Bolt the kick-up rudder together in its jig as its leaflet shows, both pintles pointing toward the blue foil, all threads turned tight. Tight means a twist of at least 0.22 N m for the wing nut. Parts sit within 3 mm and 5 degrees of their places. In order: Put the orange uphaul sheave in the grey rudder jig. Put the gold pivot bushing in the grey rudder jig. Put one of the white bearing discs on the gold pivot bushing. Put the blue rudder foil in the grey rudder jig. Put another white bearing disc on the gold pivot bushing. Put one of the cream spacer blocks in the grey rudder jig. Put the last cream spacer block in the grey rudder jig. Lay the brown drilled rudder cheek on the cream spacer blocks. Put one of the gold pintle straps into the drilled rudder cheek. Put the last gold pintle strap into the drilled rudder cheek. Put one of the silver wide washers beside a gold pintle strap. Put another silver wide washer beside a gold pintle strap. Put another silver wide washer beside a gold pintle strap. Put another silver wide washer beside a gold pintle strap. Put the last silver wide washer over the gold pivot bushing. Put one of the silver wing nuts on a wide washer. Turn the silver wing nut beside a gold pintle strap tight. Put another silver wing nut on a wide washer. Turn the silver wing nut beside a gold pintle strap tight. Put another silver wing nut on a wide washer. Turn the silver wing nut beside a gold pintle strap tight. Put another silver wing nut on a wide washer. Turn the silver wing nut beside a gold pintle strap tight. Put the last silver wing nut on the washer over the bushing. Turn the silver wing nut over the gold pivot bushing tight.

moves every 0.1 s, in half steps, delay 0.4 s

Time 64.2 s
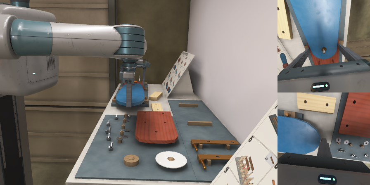C514 R489583509499600500498500400000e491505425 L491578616501599517400500501128e409515628

R475450367500518500500 L520498345496506502500e607448486
R473464355500522500500 L520502345
R471472351500522502500 L520504345496506502500
R471474349500522502500 L520504345494506502500
R471476349498522502500 L520504343
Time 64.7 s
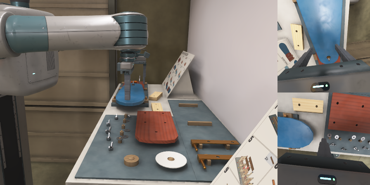C514 R487571497500600501493501400000e492497414 L495572593501599516400500505100e421510627

R471476347498522502500 L520504343494504500500
R469476347498522502500e461480355 L520504343494506500500e641442429
R469476347498524502500e451478350 L522506343494506500500
R469476347498524500500 L522504345494506502500
R471476349498522500500 L520504345494506502500
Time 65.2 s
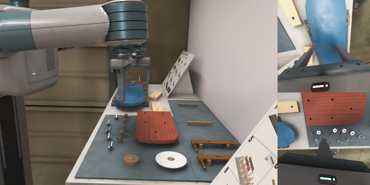C514 R483565469500600501478501402000e491493387 L499573564500599514400499508100e444498622

R471476349500522502500 L520504345
R471476349500522502500 L520504343494506500500e625470376
R471476349500522502500 L522504343e617474372
R469476349498522500500 L522504343494506500500e607478368
R469476349498522500500 L520504345494506500500
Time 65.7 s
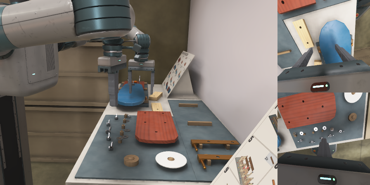C514 R478561440500600501464501407000e482489358 L504574535500599512401499512100e471488606

R469476349498522500500e365494371 L520504345494506500500
R471478349498522502500 L522504345494506500500
R471478349498522502500 L520504345
R471476351500522502500 L522504345494506500500e561502356
R471476351500522500500 L522504345
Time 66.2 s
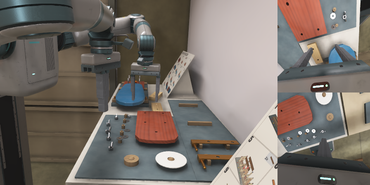C514 R473557412500600501451501413000e462488330 L508575506500600509401499515100e494483582

R471476355498522500500 L521504347494506500500
R473478361498522500500e354518441 L520504347
R476480379498518500500e375512458 L521504347494506500500
R481484405498514500500 L521504347
R486488437498510500500 L521504349494506500500
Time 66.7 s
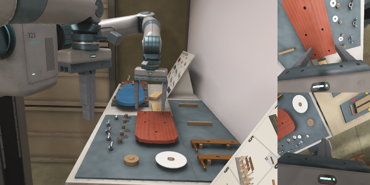C514 R468552383500600502439501421000e433489308 L513576476500600507402499518100e507483555

R491492466 L521504349494506498500e507520356
L521504349494506498500
L521504349494506498500
L521504349
L521504349496506500500e477530355
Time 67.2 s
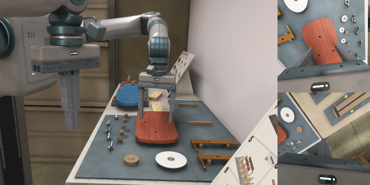C514 R464550363500600501431501428000e409492299 L517577447499600505402498522100e513486528

L521504355496506498500
L521502361494506498500
L518502381
L515500404
L510500436496502498500
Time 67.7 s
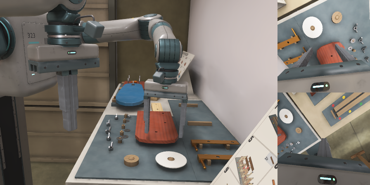C514 R464549361500600501430500428000e408493299 L522578417499600503403498525100e512490501

L505500464
hold
hold
hold
hold
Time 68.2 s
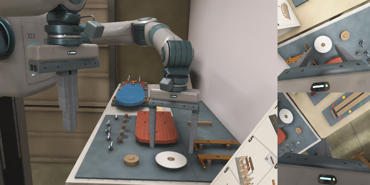C514 R464549361500600501430501428000e408493299 L525579397499600501404499527100e506496479

hold
hold
R500498506 L500498504
L500498506
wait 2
R498498504
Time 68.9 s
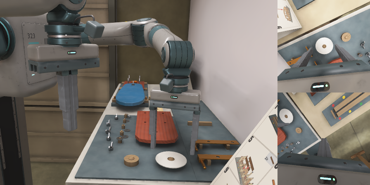C514 R464549361500600501430501428000e408493299 L525579395500600500404500528100e505496478

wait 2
L496514502
L494530504e498518490
L494544504e498528488
L494544504e498528488
L496532502500500500500e494522490
